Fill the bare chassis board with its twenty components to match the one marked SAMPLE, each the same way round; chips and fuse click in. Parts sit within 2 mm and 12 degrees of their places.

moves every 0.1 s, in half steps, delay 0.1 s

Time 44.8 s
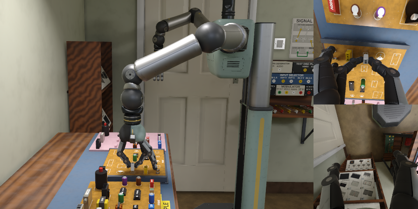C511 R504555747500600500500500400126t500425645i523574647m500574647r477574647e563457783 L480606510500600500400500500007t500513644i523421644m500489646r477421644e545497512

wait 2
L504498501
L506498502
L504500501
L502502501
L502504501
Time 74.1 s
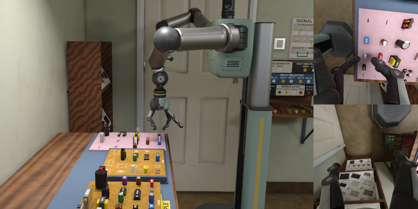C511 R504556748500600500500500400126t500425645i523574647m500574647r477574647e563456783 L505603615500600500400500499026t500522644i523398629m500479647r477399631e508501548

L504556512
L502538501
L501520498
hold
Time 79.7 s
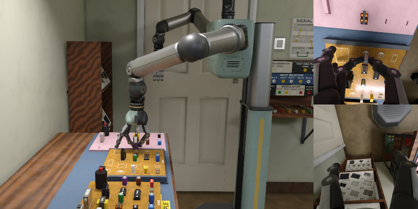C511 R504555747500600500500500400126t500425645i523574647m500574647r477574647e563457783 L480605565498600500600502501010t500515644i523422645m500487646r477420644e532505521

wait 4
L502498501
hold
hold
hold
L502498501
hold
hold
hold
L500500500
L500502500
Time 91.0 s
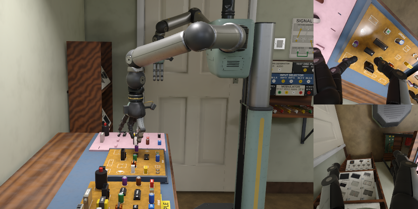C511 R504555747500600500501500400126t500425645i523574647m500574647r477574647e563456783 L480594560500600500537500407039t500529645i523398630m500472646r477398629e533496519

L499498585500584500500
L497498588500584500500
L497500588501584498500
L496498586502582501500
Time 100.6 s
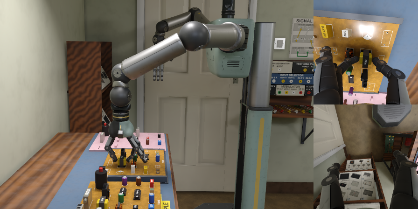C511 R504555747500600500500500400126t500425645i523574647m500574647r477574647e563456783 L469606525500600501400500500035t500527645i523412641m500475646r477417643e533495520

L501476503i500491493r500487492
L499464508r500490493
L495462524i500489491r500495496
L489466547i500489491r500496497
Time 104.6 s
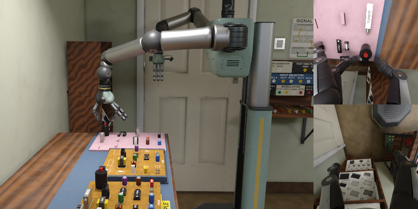C511 R504555747500600500500500400126t500425645i523574647m500574647r477574647e563456783 L436597636500600501400500500044t500532645i523401632m500470646r477397629e498500601

hold
hold
L503500497
L503506497
L505512498
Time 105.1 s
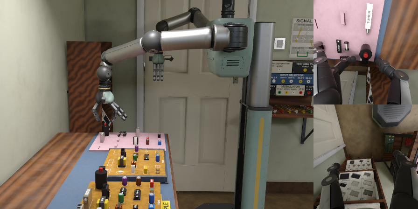C511 R504555747500600500500500400126t500425645i523574647m500574647r477574647e563456783 L436598636500600501400500500048t500533645i523401632m500468646r477397629e498501601

L505520498
L503524497
L503524497
L503520497
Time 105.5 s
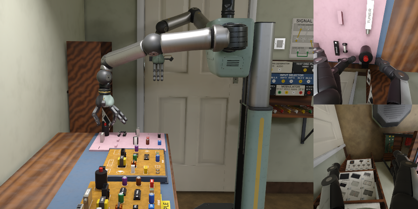C511 R504555747500600500500500400126t500425645i523574647m500574647r477574647e563456783 L436603636500600501400500500048t500533645i523401632m500468646r477397629e499504603

L503514499
L504508500
L505504498
hold
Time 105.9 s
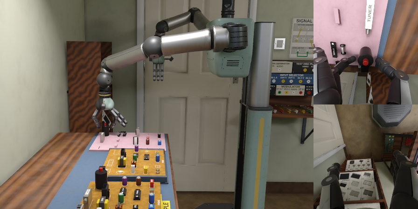C511 R504556747500600500500500400126t500425645i523574647m500574647r477574647e563456783 L436605636500600501400500500048t500533645i523401632m500468646r477397629e499506605

L505500498
hold
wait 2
Lt500497500i500497497m500503500
Lt500495500m500507500
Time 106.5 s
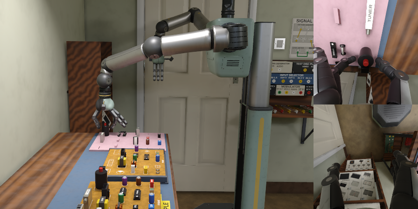C511 R504555747500600500500500400126t500425645i523574647m500574647r477574647e563456783 L436606636500600501400500500047t500533645i523401632m500468646r477397629e499506605

Lm500505500
Lt500495500m500505500
Lt500495500m500504500
Li500496496m500504500
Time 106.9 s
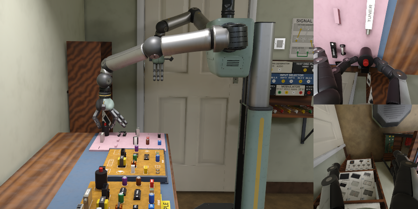C511 R504555747500600500500500400126t500425645i523574647m500574647r477574647e563456783 L436606636500600501400500500035t500527645i523402633m500474647r477397629e499506605

Lt500497499i500496497m500506498r500501501
Lt500491497i500499499m500515495r500504504
Lt500485495i500503502m500524491r500506505
Lt500484495i500506505m500524491r500506505
L503492497t500483495i500506505m500525491r500506505
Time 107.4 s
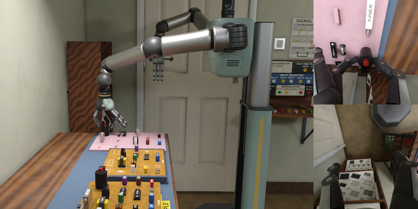C511 R504556747500600500500500400126t500425645i523574647m500574647r477574647e563456783 L436606636500600501400500500032t500526644i523403633m500476646r477402633e499507605

L503486497i500506505m500526490r500506505
L506474489i500506504r500507505
L512454479m500525491
L519442454
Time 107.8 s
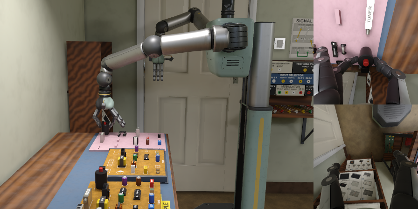C511 R504556748500600500500500400126t500425645i523574647m500574647r477574647e563456783 L436602635500600501400500500031t500526644i523410639m500476646r477409639e498502599

L528442423i500504503r500504503
L538456397503500499500t500484495i500505503r500505503
L542476386t500485495i500503502m500524491r500503502
L544490382i500500499m500523491r500500499e526480384
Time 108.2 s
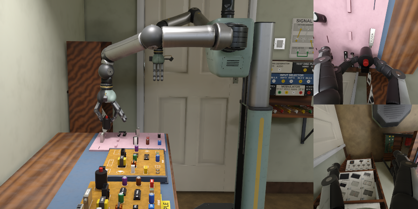C511 R504555747500600500501500400126t500425645i523574647m500574647r477574647e563456783 L442592618499600501400499499031t500525644i523414642m500476646r477414642e499494571

L545496378501500498500i500501500m500523492r500501500
L545498378503500499500
L545498378t500486495i500505502m500522492r500505502
L544498380t500486496
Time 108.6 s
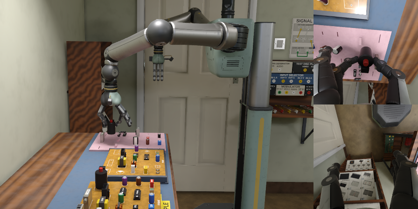C511 R504556747500600500500500400126t500425645i523574647m500574647r477574647e563456783 L452592591499600503400500499032t500525644i523416642m500476646r477415642e509491546

L544500380501500498500i500505502r500505502
L541506396i500504502r500504502
L534516414501500498500
L522522440e523504472
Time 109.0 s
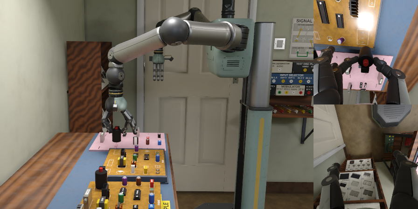C511 R504555747500600500500500400126t500425645i523574647m500574647r477574647e563456783 L460593567500600503400500500032t500526644i523422645m500476646r477421645e521492531

L512526468
L504520489500500500500
L503514499t500487496m500521493
L502504501
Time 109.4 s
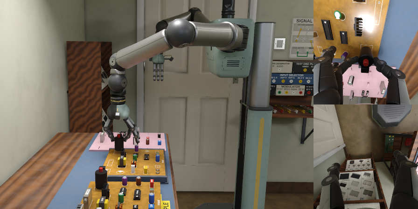C511 R504555747500600500500500400126t500425645i523574647m500574647r477574647e563456783 L462599560501600504400501500032t500526645i523423645m500476646r477423645e522493529

hold
hold
hold
hold
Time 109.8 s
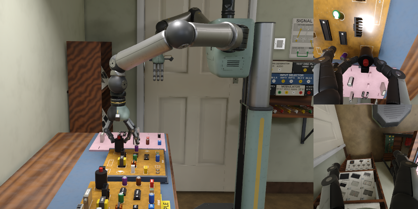C511 R504555747500600500500500400126t500425645i523574647m500574647r477574647e563456783 L462599561501600504400501500032t500526645i523423645m500476646r477423645e522494529

hold
hold
L501496503
hold
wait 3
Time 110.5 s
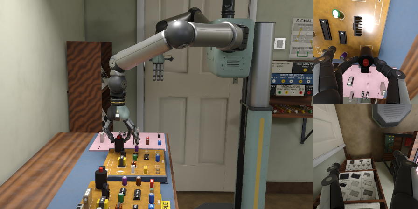C511 R504555747500600500500500400126t500425645i523574647m500574647r477574647e563456783 L462599561501600504400501500032t500526645i523423645m500476646r477423645e522494529

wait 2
L502498501
L501498503500498500500
L501498503
L502500501
L503504499
L503504499
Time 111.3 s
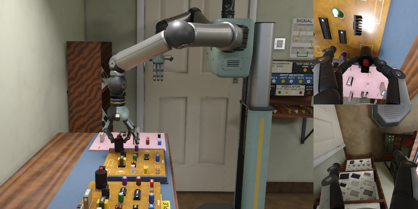C511 R504555747500600500500500400126t500425645i523574647m500574647r477574647e563456783 L462600561501600504400501499032t500526645i523423645m500476646r477423645e521494530

L503502499
hold
L502498501
hold
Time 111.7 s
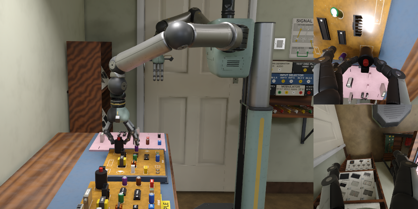C511 R504555747500600500500500400126t500425645i523574647m500574647r477574647e563456783 L462601561501600504400501499032t500526645i523423645m500476646r477423645e521495530

hold
Lm500520493
L503498499t500490497m500515495
L503500499t500497499m500505499
Lt500501500m500499500
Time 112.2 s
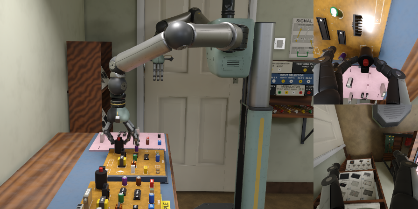C511 R504555747500600500500500400126t500425645i523574647m500574647r477574647e563456783 L462601561501600504400501499033t500526645i523423645m500475646r477423645e521495530

hold
Lt500501500
Lt500501500m500499500
Lt500503500m500498500
Lt500504500m500496500
L502496501m500497500
L502492501i500488494r500488494
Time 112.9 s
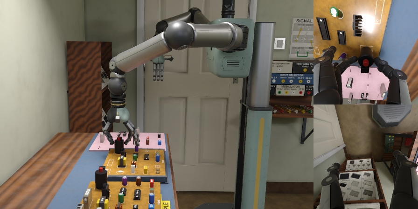C511 R504555747500600500500500400126t500425645i523574647m500574647r477574647e563456783 L462601561501600504400501499042t500531645i523423645m500471647r477423645e521495530

L504484501i500486492m500499500r500486492
L507468511i500483489r500486492
L510452525i500487491r500487491
L519446552i500490493r500489492
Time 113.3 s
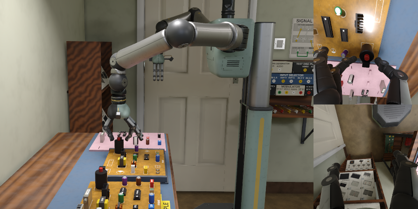C511 R504555747500600500500500400126t500425645i523574647m500574647r477574647e563456783 L463595564500600504400500499044t500531645i523405635m500470647r477406636e522492529

L530452579i500493495r500492493
L537472601497502501500i500496497e478484526
L540498611i500498498e463494544
L539526608497500501500r500498499
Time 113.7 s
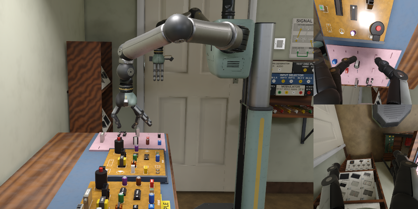C511 R504555747501600500500500400126t500425645i523574647m500574647r477574647e563456783 L471589584500600502400500499044t500531645i523398630m500470647r477399630e518489534

L537546601
L529560572498500499500i500497497
L518560545
L511560521
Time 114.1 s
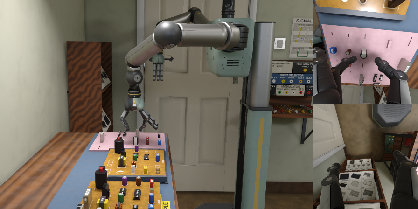C511 R503556747500600500500500400126t500425645i523574647m500574647r477574647e563456783 L476601601500600500400500499044t500532645i523400631m500470647r477397629e510496544

L507552505
L503534499
L503516499
L503506499
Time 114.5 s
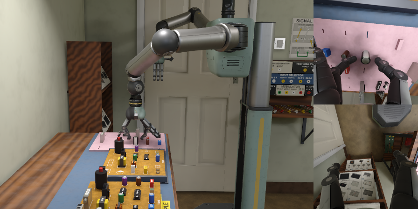C511 R504555747500600500501500400126t500425645i523574647m500574647r477574647e563456783 L477609602500600501400500499044t500532645i523399631m500470647r477397629e509501546

hold
hold
hold
hold
L501498498
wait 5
Lt500497500i500498498m500504500
Lt500493500m500507500
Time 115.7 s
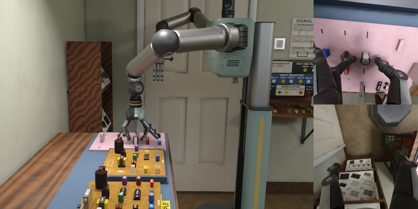C511 R504555747500600500500500400126t500425645i523574647m500574647r477574647e563456783 L477610602500600501400500499044t500531645i523399631m500470647r477397629e509501546

Lt500490500m500510500
Lt500489500m500510500
Lt500497499i500498498m500506498r500501501
Lt500500501i500497497m500501500r500500499
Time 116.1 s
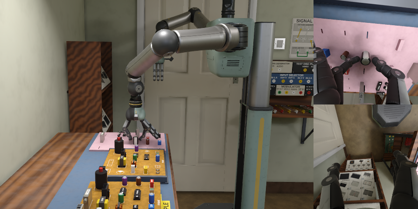C511 R504555747500600500500500400126t500425645i523574647m500574647r477574647e563456783 L477610602500600501400500499024t500522645i523400632m500480647r477397629e509501546

Lt500498500m500504499r500501500
Lt500492498i500499499m500512497r500503503
Lt500487496i500503502m500519493r500504504
Lt500486495i500505504m500520492r500506505
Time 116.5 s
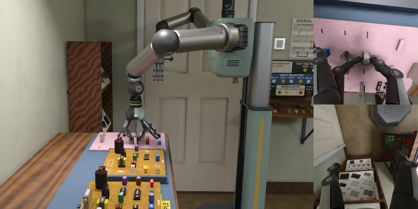C511 R504555747500600500500500400126t500425645i523574647m500574647r477574647e563456783 L477610602500600501400500499020t500521645i523402633m500483646r477399630e509501546

L501496498t500486495i500505504r500507505
L501490498i500504503r500507505
L502474494500496500500r500504502
L502452488500490500500i500502501
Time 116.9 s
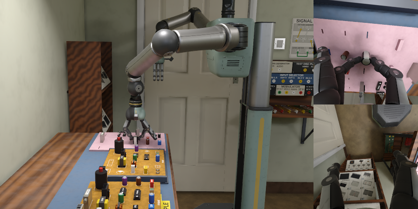C511 R504555747500600500500500400126t500425645i523574647m500574647r477574647e563456783 L477608602500600501400500499019t500520645i523409639m500483646r477411640e510500545

L500438470500474500500
Re495498496 L500432447500452500500e529464457
L499438427500434500500i500504502r500496498e538468448
L499450416501424498500i500505503e543476446
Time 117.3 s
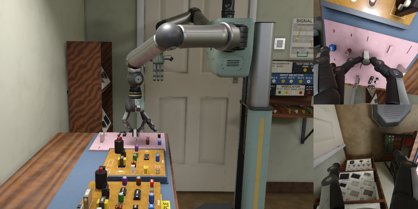C511 R504556747500600500501500400126t500425645i523574647m500574647r477574647e563456783 L476595594499600501404499472019t500520645i523411640m500483646r477415643e516493536

L496466413501418498500i500505503e539474457
L494484412500416500500i500505502e541484460
L498496412498414499500e541502460
L500498413499416497500i500503501r500501500e539510463
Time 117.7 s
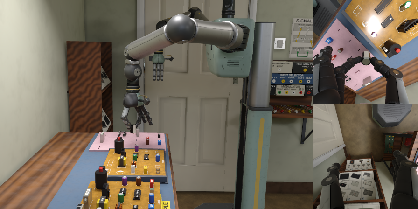C511 R504556747501600500500500400126t500425645i523574647m500574647r477574647e563457783 L475590574500600501439501421019t500520645i523418643m500483646r477412640e526490525

L495498415500416500500i500504502e534506470
L497502416500416500500r500502501
L496498418500418500500r500505502
L497500416498416499500
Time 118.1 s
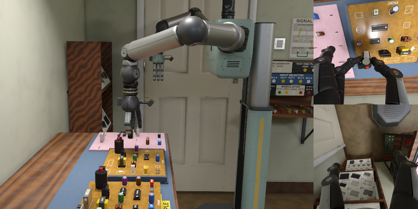C511 R504555747500600500501500400126t500425645i523574647m500574647r477574647e563456783 L474589556500600501500501400019t500520645i523422645m500483646r477413641e534492519

L494498417498416499500r500505502
L494498417499416502500t500487496r500505502
L495498415499414502500e520504486
L495498415500416500500e511502493
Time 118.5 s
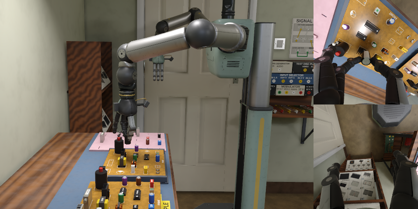C511 R504555747500600500500500400126t500425645i523574647m500574647r477574647e563456783 L472589537499600501560501420019t500520645i523422645m500483646r477420644e540494515

L491498416500416500500e503506497
L493502416499416502500t500488496m500518493e500508500
Re494498498 L492512423497424501500e495510502
L496532437497438501500t500489496m500517494e487516506
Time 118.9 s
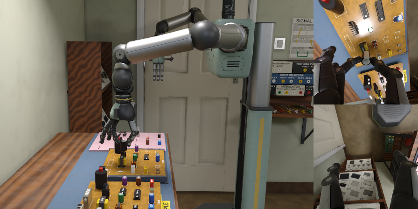C511 R503555747500600500501500400126t500425645i523574647m500574647r477574647e562455783 L470590518499600501596502472019t500520645i523422645m500483646r477422645e540495515

L497544456499456502500
L498550478499476502500
L501548492500490500500t500490496m500516494
L500528500m500515494
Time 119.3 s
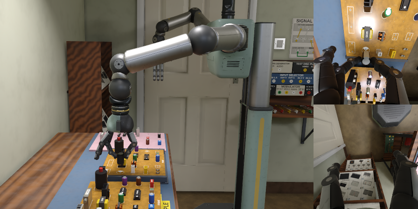C511 R504555747500600500500500400126t500425645i523574647m500574647r477574647e563456783 L469600510499600501600501500019t500520645i523422645m500483646r477422645e538501516

L502512501
Lt500491497
hold
Lt500490497m500516494
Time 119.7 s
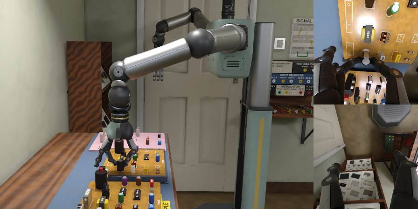C511 R504555747500600500501500400126t500425645i523574647m500574647r477574647e563456783 L469603510499600501600501501019t500520645i523422645m500483646r477422645e538501517

hold
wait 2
L501496503
hold
L501498503
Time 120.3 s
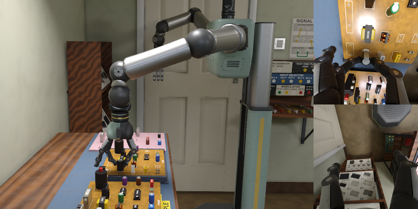C511 R504555747500600500500500400126t500425645i523574647m500574647r477574647e563456783 L469603510498600501600502501019t500520645i523422645m500483646r477422645e538501517

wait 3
Lt500491497m500515494
hold
hold
Lt500490497
L503498499
L503500499
L502502501
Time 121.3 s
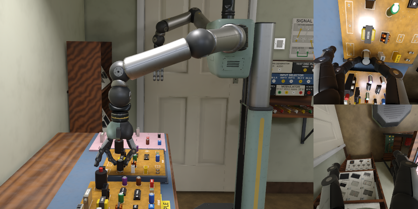C511 R504555747500600500500500400126t500425645i523574647m500574647r477574647e563456783 L469603510498600501600502501020t500520645i523422645m500483646r477422645e538501517

L501504503
L502504501
L502502501
L502502501
